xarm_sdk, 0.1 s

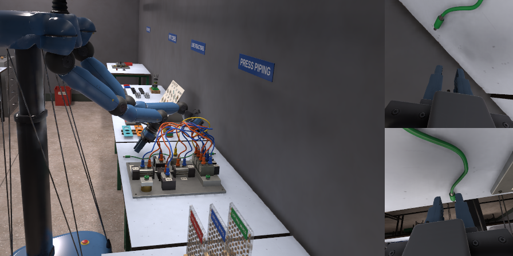R 369 182 848, -55 -10 -83, 19 -98 0, 24. L 762 333 888, 68 -5 -73, -47 74 -49, 24. Base. Camera 478 -1713 1559, 9 95 -29, 99 -8 7
right.set_servo_cartesian([369.0, 181.6, 847.6, -179.7, 33.9, 10.9])
right.set_gripper_position(217)
left.set_servo_cartesian([762.4, 332.6, 888.5, -146.4, 28.3, -130.1])
left.set_gripper_position(216)
base.move(0.0, 0.0, 0.0)

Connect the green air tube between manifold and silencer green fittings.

right.set_servo_cartesian([360.2, 179.0, 842.3, -179.7, 33.9, 10.9])
left.set_servo_cartesian([762.4, 332.7, 888.4, -146.4, 28.3, -130.1])
